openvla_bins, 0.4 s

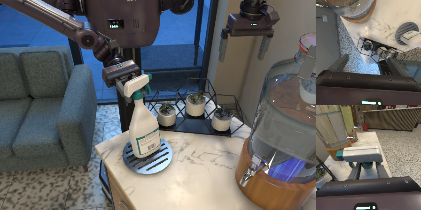R -69 -30 761, 53 76 -38, -82 35 -45, 40. L 248 -145 731, -1 78 63, -99 6 -9, 110. Camera 680, 0 -78 -63

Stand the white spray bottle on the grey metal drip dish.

111 99 137 129 128 126 208 127 128 128 128 128 128 255
